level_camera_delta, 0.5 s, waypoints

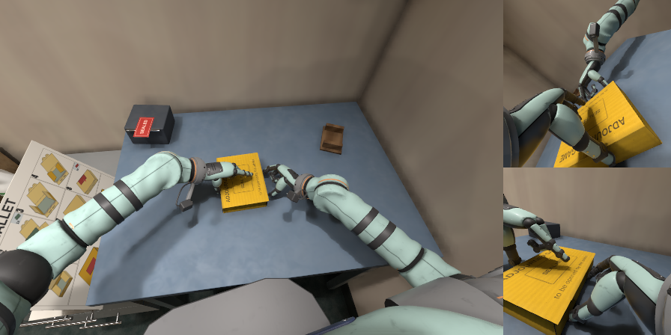R 55 590 351, -67 75 -1, -14 -11 98, 40, tips 7 2 105, 11 73 105, 5 37 55. L -32 564 339, 33 93 14, -86 36 -35, 63, tips 13 12 102, 13 -89 104, 5 -37 62. Base. Head -17 50. Camera 1390, 2 82 57, 100 -3 0

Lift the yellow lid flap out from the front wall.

R500496498512503502499t505502500i502502500m500500500 L503501500500500499483t501493501i500501500m500500500 B500500500 E501500
